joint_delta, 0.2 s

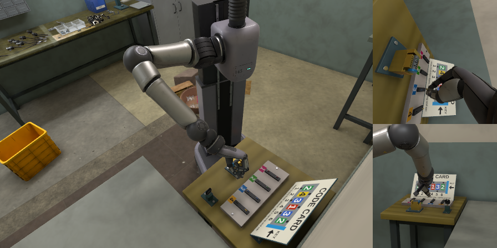R joints 142 63 12 115 8 -7 -135, 507 -202 68, 57 -2 -82, 27 95 16, 0, tips 12 33 104, 14 43 105, 5 37 58, -8 35 51. Torso joints 705. Base. Camera 847 -413 695, -70 13 -70, 29 95 -11

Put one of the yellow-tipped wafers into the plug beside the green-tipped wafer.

R515460534622623826607500t501502499i500497499m500500500r500500500 B500500500
